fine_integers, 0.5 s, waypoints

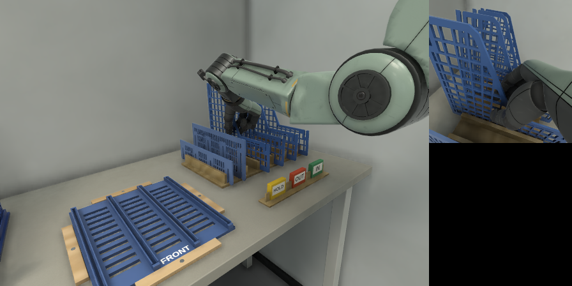R 746 -133 113, 47 -3 -88, 4 -100 6, 17, tips 20 38 149, 31 74 150, 8 75 150, -13 48 80. Camera 134 346 325, 80 -52 -31, -56 -83 -5
74572,-13330,11325,30055,829,7464,1742,1979,3809,14880,3060,7418,15003,804,7504,14975,-1326,4818,7984

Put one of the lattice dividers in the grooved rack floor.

74994,-13314,10716,30046,833,7506,0,1991,4797,14884,3065,6355,15013,804,6513,14981,-1325,4819,8011
